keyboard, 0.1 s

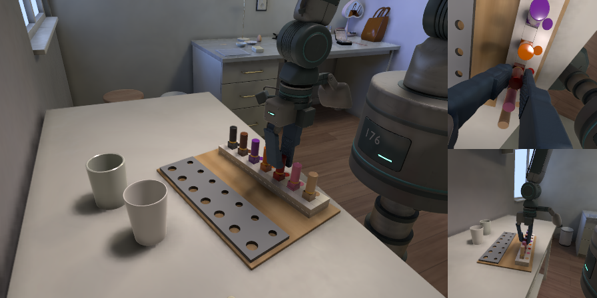R 143 345 558, -1 100 -1, 80 2 60, 17. Base. Camera 419, 1 50 87, 100 -3 0

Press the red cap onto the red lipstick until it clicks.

> a1 r6 x17
